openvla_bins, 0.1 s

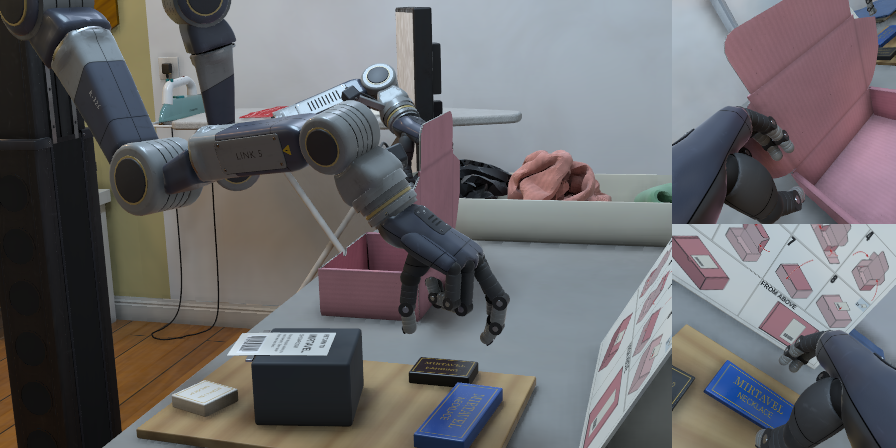R 123 111 1063, 4 97 23, 93 5 -37, 74, tips 15 2 125, 24 91 125, 6 91 125, -10 41 66, -21 39 60. L 150 -62 1669, 3 99 -14, -65 13 75, 37, tips 15 -21 124, 24 -73 125, 6 -73 125, -10 -40 66, -21 -39 59. Base. Camera 1225, -4 -97 -22

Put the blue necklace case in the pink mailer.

130 141 129 128 130 129 195 128 128 128 128 128 128 128 128 128 128 128 128 128 128 128 128 128 128 128 128 128 98 128 128 128 128 128 128 128 128 128 128 128 128 128 128 128 128 128 128
